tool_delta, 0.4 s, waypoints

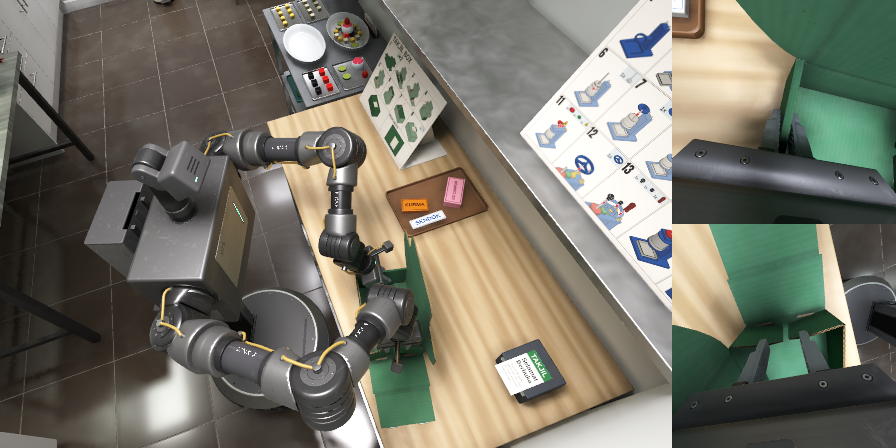R 65 1095 306, 1 100 0, -99 1 -11, 42. L 51 1137 525, 48 87 6, 12 0 -99, 12. Base. Camera 1183, -7 84 54, 100 9 0

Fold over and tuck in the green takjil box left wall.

R502500511497500499502 L501500506500500500497 B500500499
